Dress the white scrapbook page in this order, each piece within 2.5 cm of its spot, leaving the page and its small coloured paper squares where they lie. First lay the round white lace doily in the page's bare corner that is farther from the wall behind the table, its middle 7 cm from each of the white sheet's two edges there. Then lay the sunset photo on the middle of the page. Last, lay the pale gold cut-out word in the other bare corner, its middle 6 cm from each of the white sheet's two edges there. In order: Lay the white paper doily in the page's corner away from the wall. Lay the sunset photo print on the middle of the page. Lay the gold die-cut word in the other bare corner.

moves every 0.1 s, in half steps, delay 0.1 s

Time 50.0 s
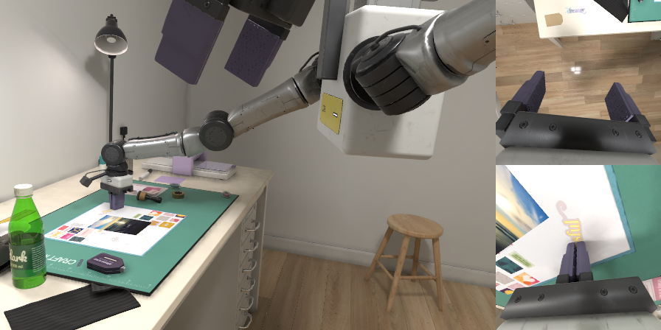C514 R404619551500600499418500557002e482549543 L491503338462591517547503588094e590459333

hold
R504500498
R504492498
R504474500
R504458502498502502540
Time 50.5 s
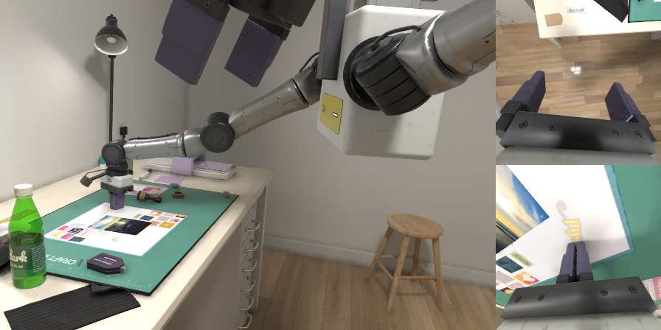C514 R404618551500600499417500557002e484552544 L491503338462591517547503588094e590459333

R518448502496504504540
R540450502494506506540e560564532
R558454502490506508540e572570536
R576460504488510510540
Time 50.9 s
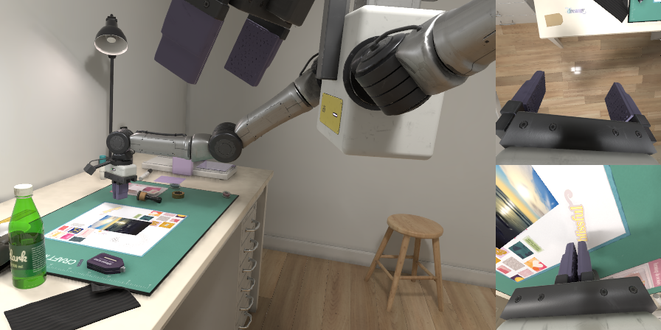C514 R409608551496600496419499559013e495563550 L491502338462591517547503588094e590459333

R592462504484512514540
R606464504482514514540
R610464504480514516540
R606464506482516516540
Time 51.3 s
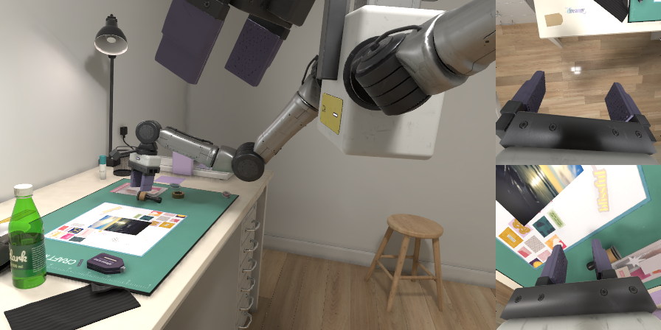C514 R428600552486598486425498566049e516579554 L491503338462591517547503588094e590459333

R606464506482514514540e602546502
R602466504482514514500e596538498
R594468504484512514500e588532494
R574474504486510510500e568522488
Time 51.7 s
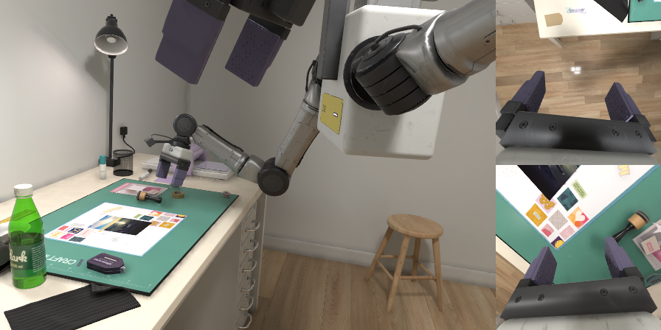C514 R449592553473593477432498573085e536587553 L491503338462591517547503588094e590459333

R550482502490508506500e546514490
R524492502
R508498500
hold
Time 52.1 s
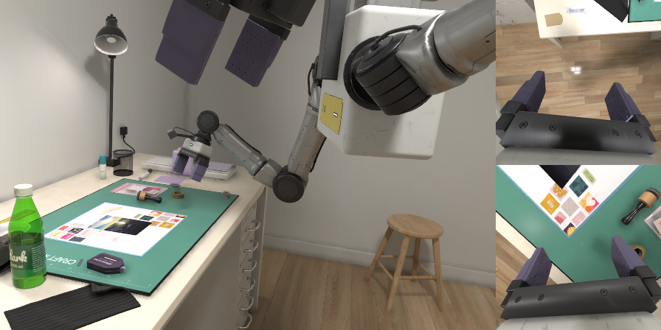C514 R458589554468591473435500576094e542589552 L491503338462591517547503588094e590459333

hold
hold
hold
hold
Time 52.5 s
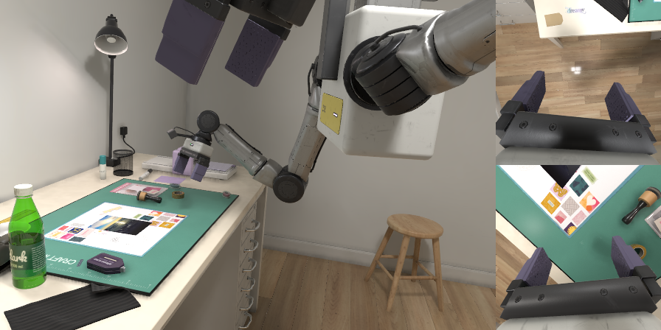C514 R458589554468591473435500576094e542589552 L491503338462591517547503588094e590459333

hold
hold
hold
hold
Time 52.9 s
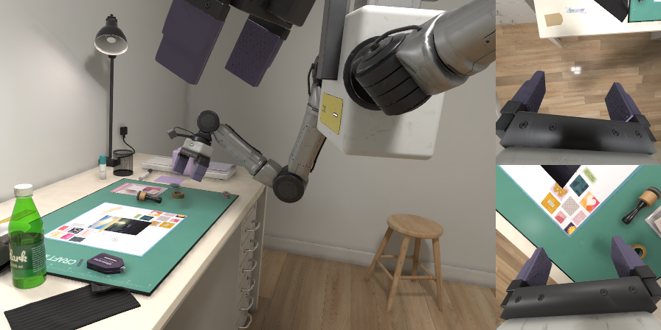C514 R458589554468591473435500576094e542589552 L491503338462591517547503588094e590459333

hold
hold
hold
hold
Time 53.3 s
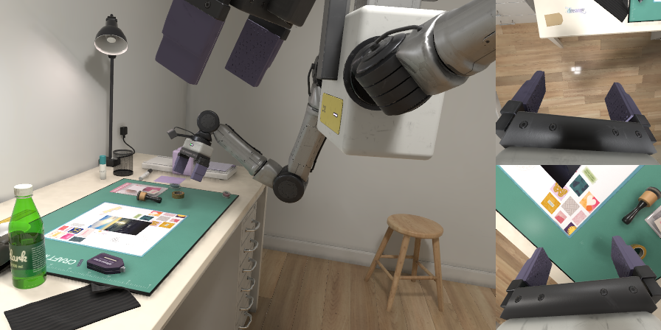C514 R458589554468591473435500576094e542589552 L491503338462591517547503588094e590459333

done
